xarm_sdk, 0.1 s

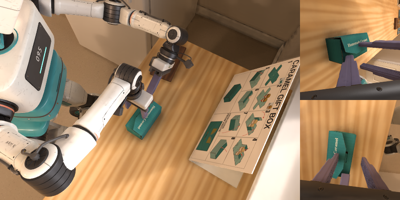R 442 -102 91, 1 0 -100, -85 52 0, 63. L 478 -54 83, -42 -65 -64, -29 -57 77, 0. Base. Camera 526 -416 925, -4 39 -92, 100 3 -3
right.set_servo_cartesian([442.2, -102.2, 91.2, -179.8, 0.3, -121.5])
right.set_gripper_position(417)
left.set_servo_cartesian([477.9, -54.0, 82.6, 129.8, 2.7, -30.5])
left.set_gripper_position(0)
base.move(0.0, 0.0, 0.0)

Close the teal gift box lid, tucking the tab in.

right.set_servo_cartesian([444.8, -102.7, 87.2, -179.9, 0.3, -121.9])
left.set_servo_cartesian([478.3, -54.5, 79.8, 130.1, 2.7, -30.3])
